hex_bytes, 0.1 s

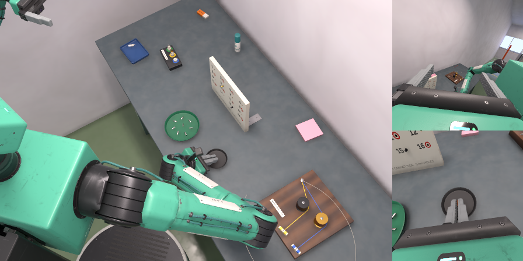R -57 1334 618, 67 61 42, 53 1 -85, 4. L -439 735 812, 92 7 -40, -39 -8 -92, 110. Camera 1353, -8 87 48, 100 9 0

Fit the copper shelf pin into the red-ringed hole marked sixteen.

8387F37E0800800800FFE800800800800800800000
